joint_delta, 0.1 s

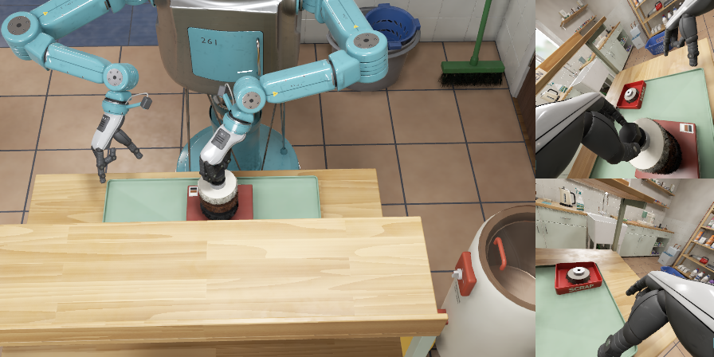R joints 85 59 -86 132 -144 88 -54, 505 -228 139, 29 31 -91, 72 -69 0, 66, tips 15 -8 124, 15 101 125, 6 43 74. L joints 112 26 -101 101 74 -55 46, 539 19 193, 0 1 -100, -80 60 0, 20, tips 15 -23 124, 15 -72 125, 6 -44 67. Torso joints 262. Base. Camera 1506 192 1572, -57 -3 -82, -7 100 1

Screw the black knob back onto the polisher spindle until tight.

R501500501501501502500500t500500501i500500501m500500500 L457517546430678542128485t501481495i503520495m500500498 B500500500
